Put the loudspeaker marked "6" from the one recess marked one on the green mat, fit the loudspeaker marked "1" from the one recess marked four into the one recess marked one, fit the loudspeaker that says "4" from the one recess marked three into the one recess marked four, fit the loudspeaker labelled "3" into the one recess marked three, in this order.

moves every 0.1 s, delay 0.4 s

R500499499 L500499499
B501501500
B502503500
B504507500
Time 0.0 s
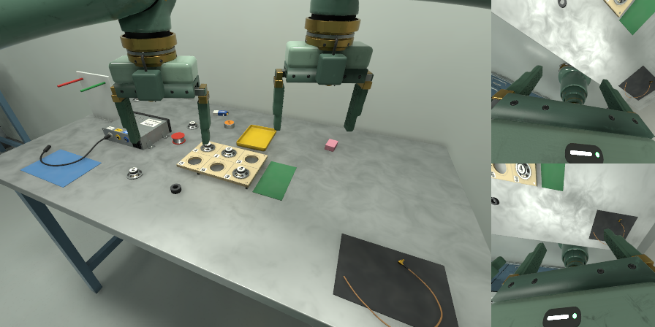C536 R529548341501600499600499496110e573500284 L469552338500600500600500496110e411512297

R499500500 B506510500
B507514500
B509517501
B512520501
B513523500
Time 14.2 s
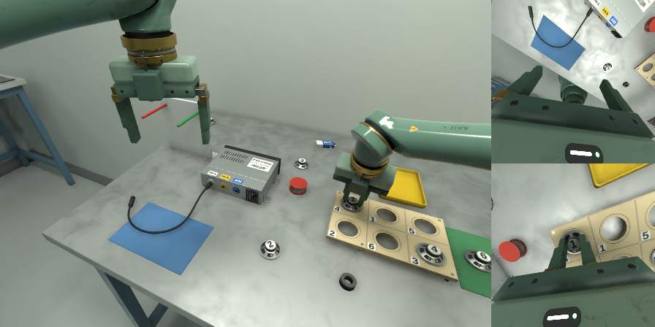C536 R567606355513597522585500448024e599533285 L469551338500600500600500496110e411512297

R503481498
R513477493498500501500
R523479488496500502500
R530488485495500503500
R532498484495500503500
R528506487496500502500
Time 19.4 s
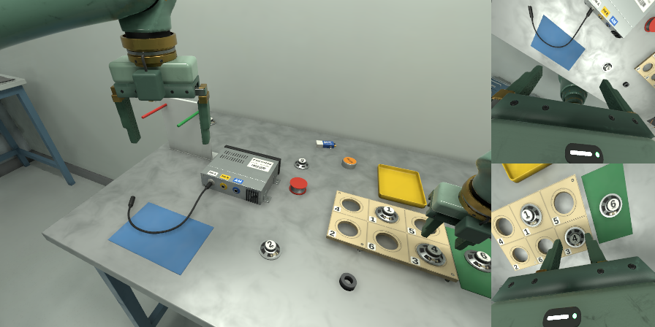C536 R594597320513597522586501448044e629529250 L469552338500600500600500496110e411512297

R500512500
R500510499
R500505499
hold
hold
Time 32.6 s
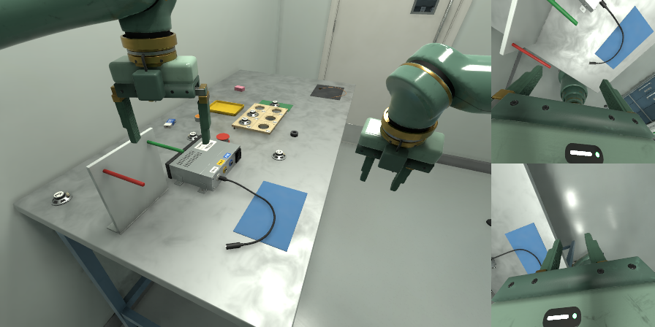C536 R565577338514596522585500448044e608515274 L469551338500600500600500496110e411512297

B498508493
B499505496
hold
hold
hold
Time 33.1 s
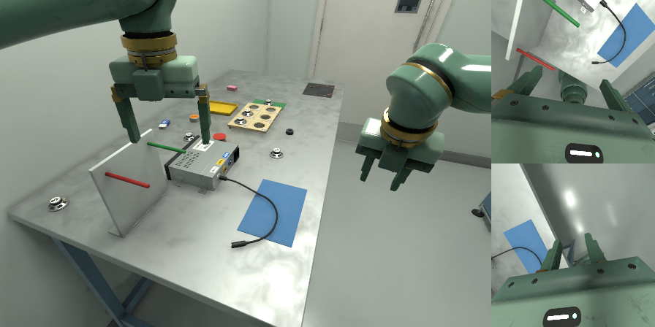C536 R565577338514596522585500448044e608515274 L469551338500600500600500496110e411512297

hold
hold
L488499502501499500460
L475499505501497500460
L462499508502495501460
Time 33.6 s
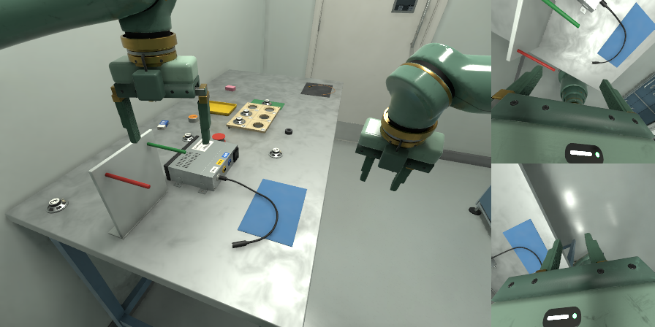C536 R565577338514596522585500448044e608515274 L469552338500600500600500496110e411512297

L453499510504493501470
L448499511504492501500
L445499512504491501500
L445499512505490502500
L444499513506489502500
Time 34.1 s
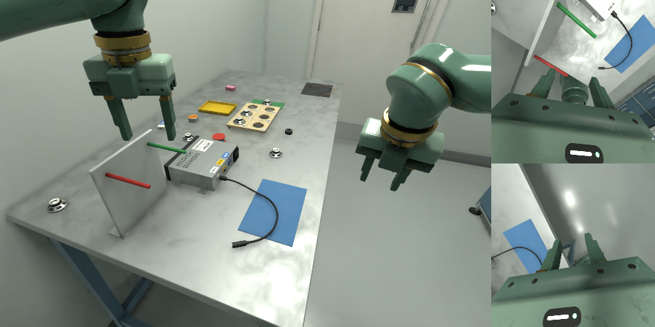C536 R565577338514596522585500448044e608515274 L457551341499600503600500501051e405513294

L445499512506489502500
L444499512505489502500
L445500512505489502500
L445502513506490502500
L447508512506490502500
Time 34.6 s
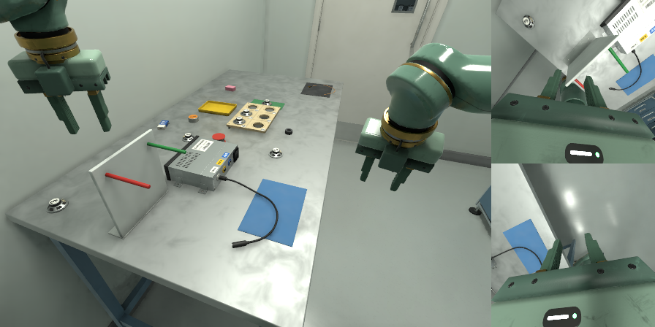C536 R565577338514596522585500448044e608515274 L428551348497599512598501519044e390517286

L449516512505491501500
L453526511504492501500
L459535510504493502500
L468543509
L477548507
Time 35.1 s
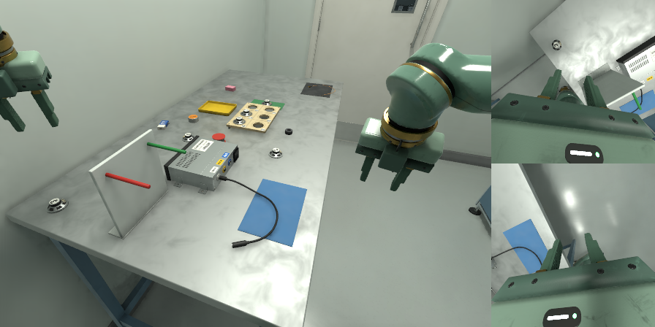C536 R565577338514596522585500448044e608515274 L399553355491598520593501538044e381522280

L485552505
L490552504
L493548503
L495542502
L497535502
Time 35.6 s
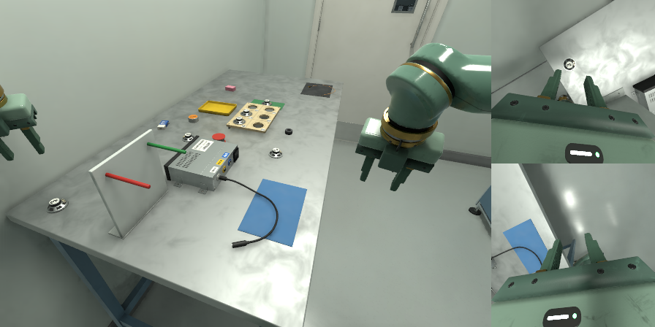C536 R565577338514596522585500448044e608515274 L380575360488597523589500545044e377533277

L498527502
L499514501
hold
L501500499
hold
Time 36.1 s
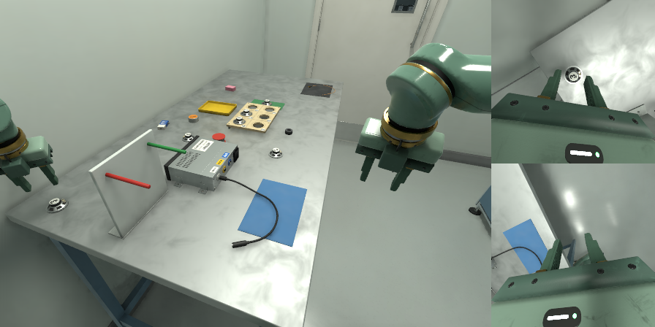C536 R565577338514596522585500448044e608515274 L377598362488597523589500545044e376542277

L501501499
L503506499
L506513498
L506516498
L504516499
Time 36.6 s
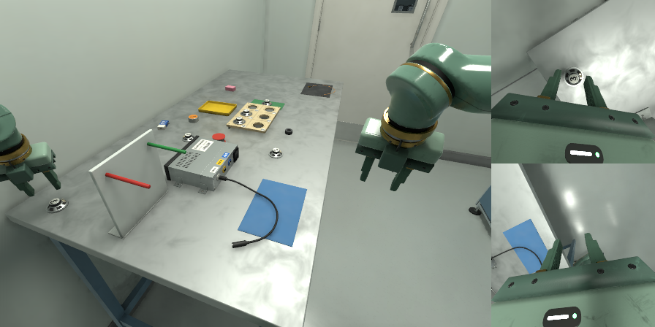C536 R565577338514596522585500448044e608515274 L377601362488597523589500545044e376543277

L502514499
L500511499
L500506500
hold
hold
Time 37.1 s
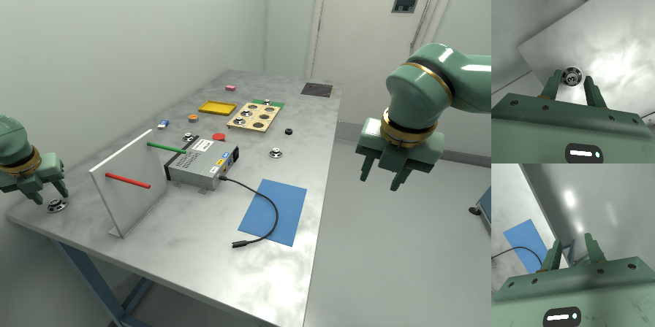C536 R565577338514596522585500448044e608515274 L379608362488597523589500545044e377546277

L500499499
L500499499500499500468
hold
L500499500500500500500
hold
hold
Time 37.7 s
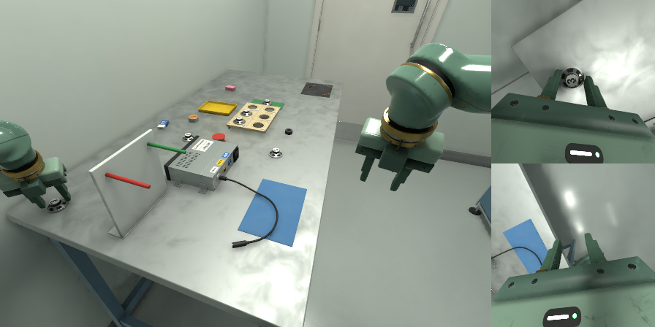C536 R565577338514596522585500448044e608515274 L379610362488597523589500545044e377547278

hold
hold
L500499499
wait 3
L500488499
L500476499
L501465500
L503458501
L504452502
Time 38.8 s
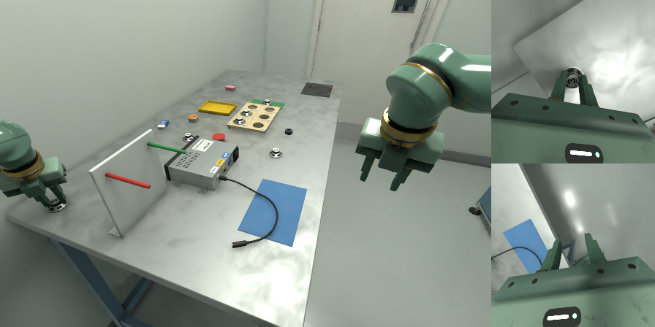C536 R565577338514596522585500448044e608515274 L379610362488597523589500545023e377547278

L506450503
L509450504e507479508
L511451506
L510452506
L510454505
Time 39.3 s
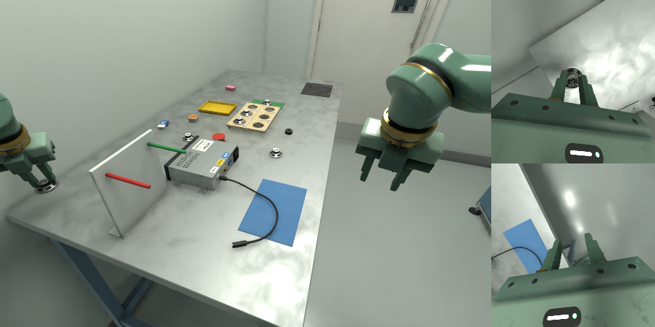C536 R565577338514596522585500448044e608515274 L380591362488597523589500545023e376541277

L509458505
L509463504
L507469503
L505476502
L503486501
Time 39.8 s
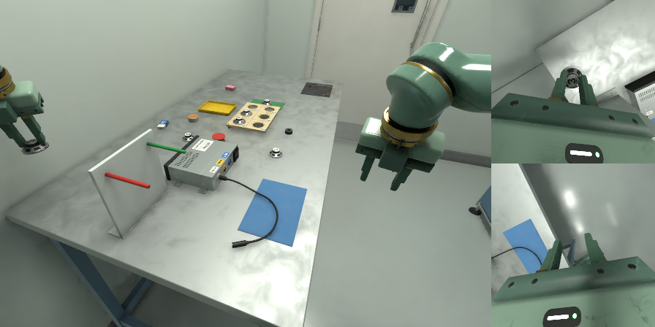C536 R565577338514596522585500448044e608515274 L385565365488597523589500545023e382530282

hold
hold
hold
hold
hold
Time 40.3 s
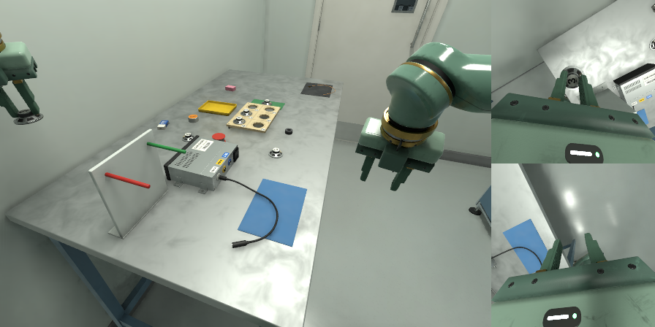C536 R565577338514596522585500448044e608515274 L388551367488597523589500545023e387523286

B501495500
B502486500
B504477500
B506468500
B508459501
B509451501
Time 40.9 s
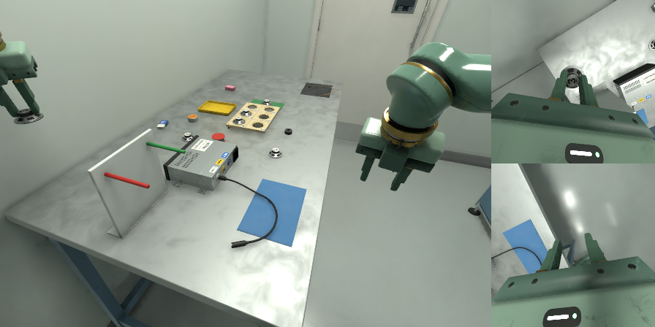C536 R565577338514596522585500448044e608515274 L388551367488597523589500545023e388523286

B510445501
B511439501
B512435501
L501499500 B512433501
B512432502
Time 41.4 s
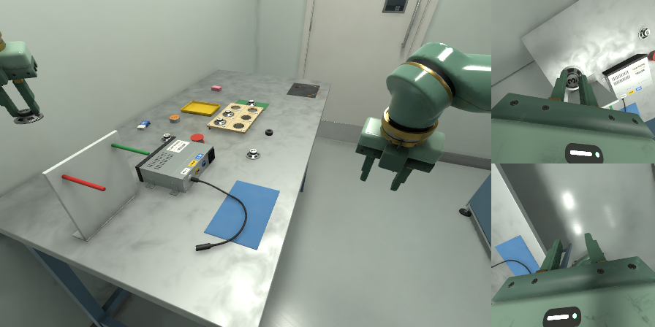C536 R565577338514596522585500448044e605515273 L388551367488597523589500545023e385523286

B512433502
B512435501
B511437501
B510444501
B509450500
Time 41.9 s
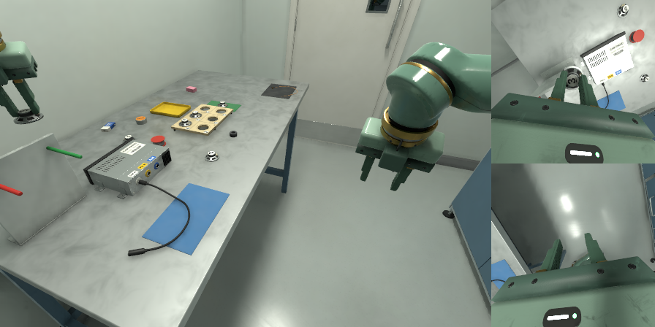C536 R565577338514597522585500448044e604515273 L388551367488597523589500545023e384523286

B507458500
B506466501
B505476501
B503485500
hold
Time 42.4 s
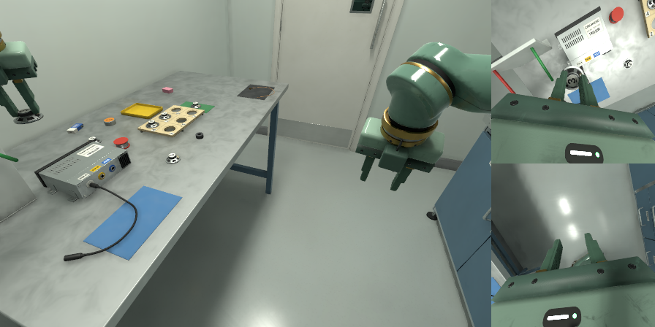C536 R565577338514597522585500448044e605515274 L388551367488597523589500545023e385523286

hold
B501501500
B503500500
B504500500
B504499500
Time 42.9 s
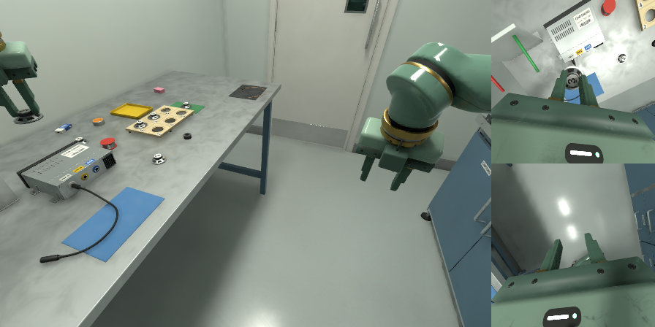C536 R565577338514597522585500448044e608515274 L388551367488597523589500545023e387523286

B505499500
B507499500
B508499500
B509498500
B509498500
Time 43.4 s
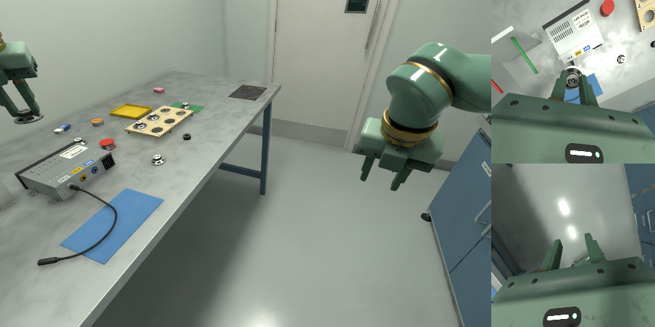C536 R565577338514596522585500448044e608515273 L388551367488597523589500545023e387523286

B510498500
B512498500
B512498501
B513498500
B514497500
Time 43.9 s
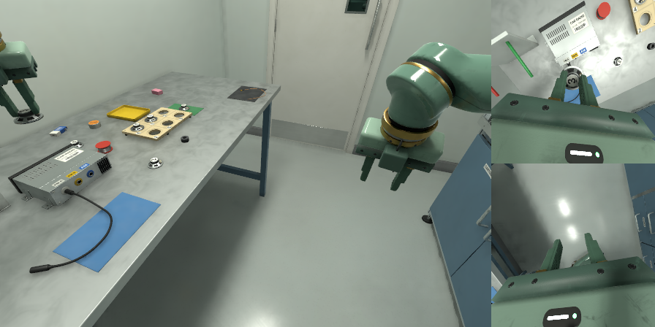C536 R565577338514596522585500448044e608515273 L388551367488597523589500545023e387523286

B515497500
B516497500
B517497500
B517497501
B518496500
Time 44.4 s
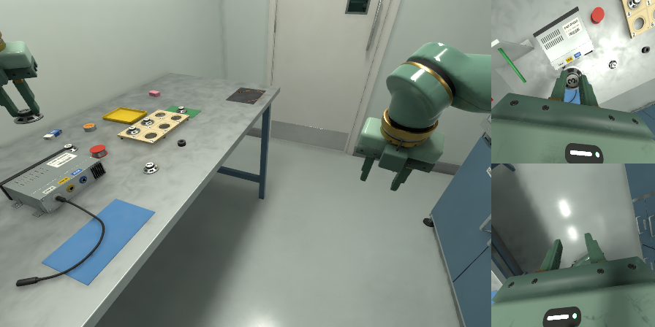C536 R565577338514596522585500448044e608515273 L388551367488597523589500545023e387523286

B519496500
B520496500
B520496500
B520496500
B521496500
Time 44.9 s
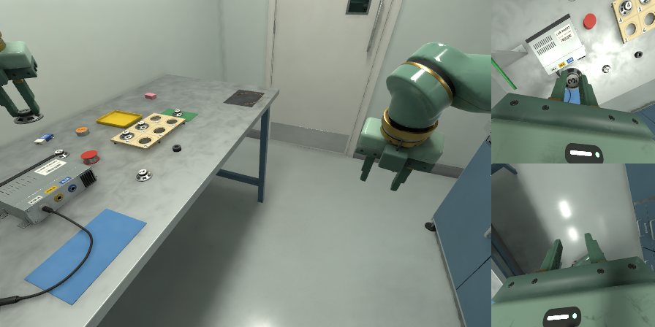C536 R565577338514596522585500448044e608515273 L388551367488597523589500545023e387523285

B521496500
B522496501
B523496501
B523496500
B524495500
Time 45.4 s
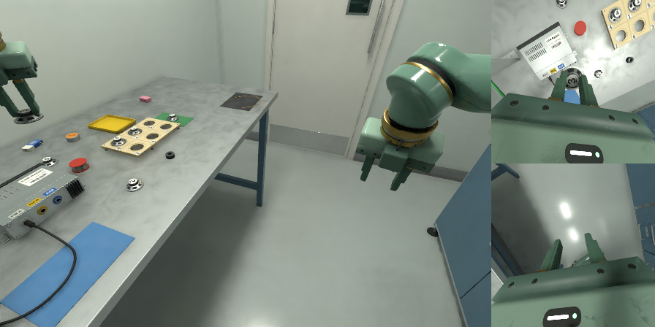C536 R565577338514596522585500448044e608515273 L388551367488597523589500545023e387523285

B524495500
B525495500
B524495500
B525495500
B525496500
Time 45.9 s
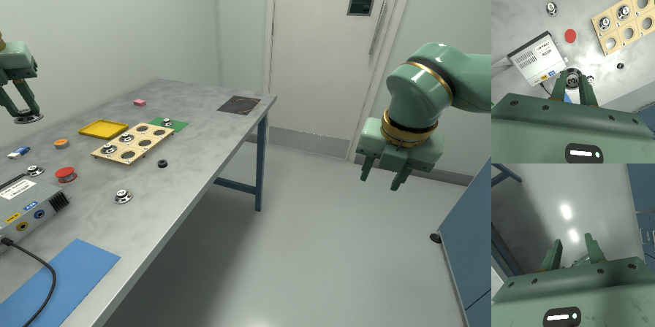C536 R565577338514596522585500448044e608515272 L388551367488597523589500545023e387523285

B525496500
B525495500
B525495501
B525495501
B525495500
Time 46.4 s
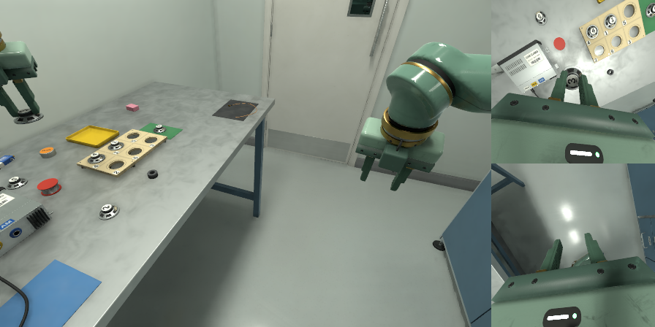C536 R565577338514596522585500448044e608515272 L388551367488597523589500545023e387523285

B526495500
B525495500
B525495500
B525495500
B524496500
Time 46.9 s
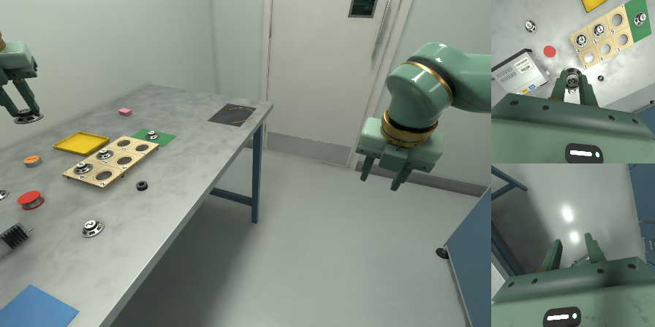C536 R565577338514596522585500448044e608515272 L388551367488597523589500545023e387523285

B524496500
B524495500
B524495501
B523496500
B523496500
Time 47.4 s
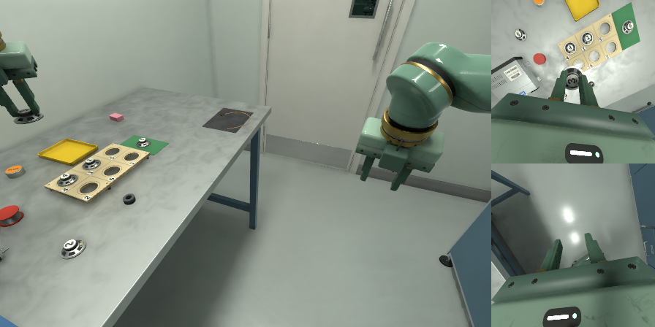C537 R565577338514597522585500448044e608515272 L388551367488597523589500545023e387523285

B523495500
B522495500
B521496500
B521496501
B520496501
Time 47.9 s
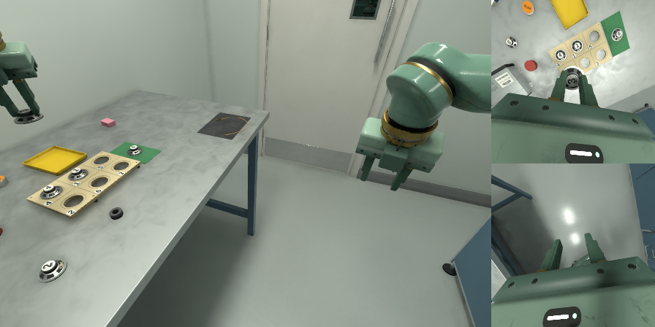C536 R565577338514596522585500448044e608515273 L388551367488597523589500545023e387523285

B520496500
B519497500
B518497500
B517497500
B517497500
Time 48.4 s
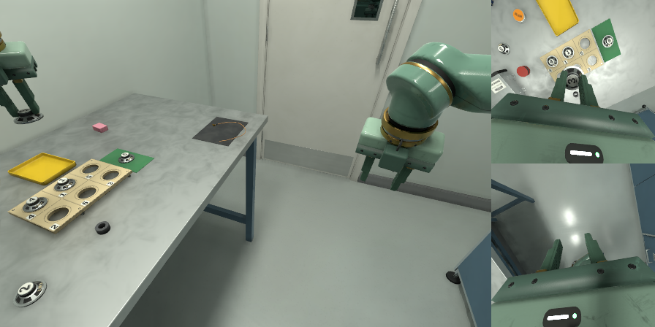C536 R565577338514596522585500448044e608515273 L388551367488597523589500545023e387523285

B516497500
B515497500
B515497500
B514497500
B513497500
